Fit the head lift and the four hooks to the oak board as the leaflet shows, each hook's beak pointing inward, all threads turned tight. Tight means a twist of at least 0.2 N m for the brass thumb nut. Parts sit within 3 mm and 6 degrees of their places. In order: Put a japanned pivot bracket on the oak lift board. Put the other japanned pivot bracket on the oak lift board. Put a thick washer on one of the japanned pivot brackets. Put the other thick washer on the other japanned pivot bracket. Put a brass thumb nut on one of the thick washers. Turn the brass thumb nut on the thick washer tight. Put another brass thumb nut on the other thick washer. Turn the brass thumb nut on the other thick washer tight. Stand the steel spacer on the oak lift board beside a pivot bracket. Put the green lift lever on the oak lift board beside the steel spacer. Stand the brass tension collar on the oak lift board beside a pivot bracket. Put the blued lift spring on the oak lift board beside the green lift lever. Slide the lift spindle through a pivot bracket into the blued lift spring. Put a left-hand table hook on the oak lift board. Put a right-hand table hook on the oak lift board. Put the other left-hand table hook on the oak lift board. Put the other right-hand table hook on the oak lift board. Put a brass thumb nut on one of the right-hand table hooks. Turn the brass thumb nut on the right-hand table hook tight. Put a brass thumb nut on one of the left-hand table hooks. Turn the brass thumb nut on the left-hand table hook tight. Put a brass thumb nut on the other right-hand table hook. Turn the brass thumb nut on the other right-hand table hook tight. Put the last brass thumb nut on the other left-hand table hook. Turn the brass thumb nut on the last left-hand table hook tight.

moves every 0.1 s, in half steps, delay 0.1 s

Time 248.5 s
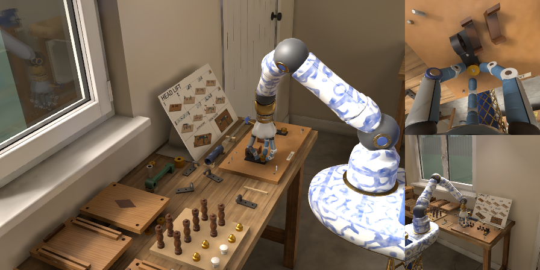C528 R550713594500600500599500514031t500477647i520512647m480512647e559597534

R502438499
R502436499t500498500i502501500m498501500
R500448500
R500466500
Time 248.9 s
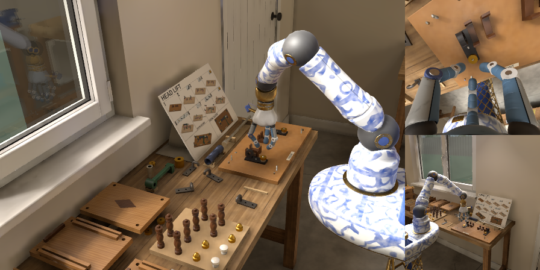C528 R550700594500600500599500514032t500476647i521512647m479512647e564591530

R500484500
hold
hold
R500500500
B505501500
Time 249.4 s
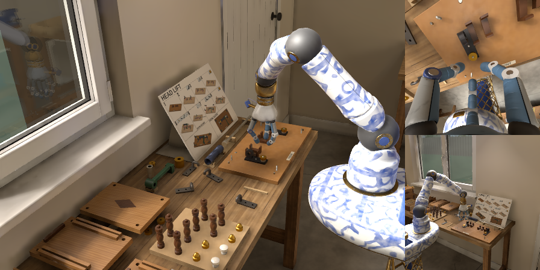C528 R550697594500600500599500514035t500475647i522513647m478513647e566589528

B513503500
B522505500
B529507500
B534508500
